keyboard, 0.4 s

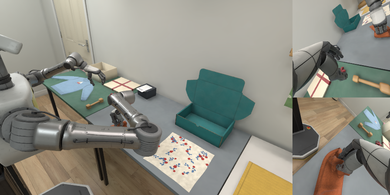R -163 693 817, 17 98 -11, -80 20 57, 10, tips 16 34 134, 25 60 136, 6 59 135, -11 59 131. L -353 552 1128, 18 98 0, -98 18 -1, 56, tips 13 -14 134, 24 -86 135, 7 -87 135, -11 -87 132. Base. Camera 724, 0 51 86, 100 -1 0

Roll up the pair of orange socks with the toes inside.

R> a15 r16 w17 i10 e3 j13 x10 thumb 0 5 1 index 0 -6 -1 middle 0 -6 0 ring 0 -6 0 L> x1
